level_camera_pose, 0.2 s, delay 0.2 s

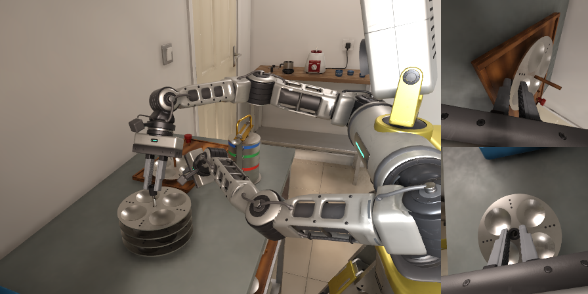R -173 417 675, -15 86 -48, -96 0 29, 17. L -122 550 950, -46 61 64, -36 -79 49, 14. Base. Camera 581, -1 43 90, 100 2 0
R457604419485586452404500529017 L469637488454561564464421549014 B500500500

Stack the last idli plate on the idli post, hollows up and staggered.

R457606419486586452404500529000 L469633488448545572473411536014
